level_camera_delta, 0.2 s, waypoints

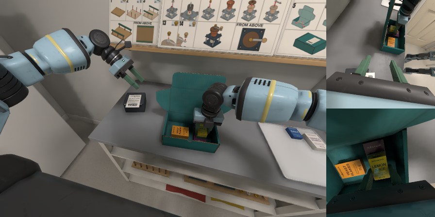R 184 450 323, 2 100 1, 99 -1 -17, 41. L -111 280 468, 65 74 -13, -18 -2 -98, 55. Base. Head 14 44. Camera 515, 0 69 72, 100 0 0

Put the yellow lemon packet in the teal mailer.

R501501500500501500510 L500500500 B500500500 E499500
